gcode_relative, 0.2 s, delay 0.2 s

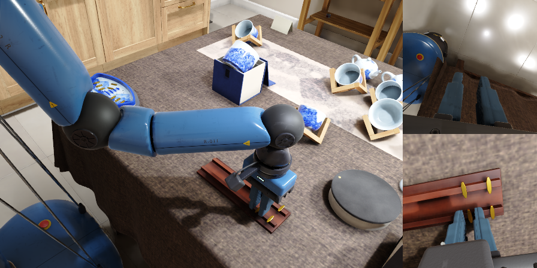R 413 -543 816, 0 0 -100, 1 -100 0, 15. L 331 399 858, 0 0 -100, 98 21 0, 22. Base. Camera 22 -744 1383, 53 53 -66, 73 -68 4

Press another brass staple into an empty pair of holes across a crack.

T1 G91 G1 X0.0 Y0.0 Z0.0 A0.0 B0.1 C-0.5 S0.0
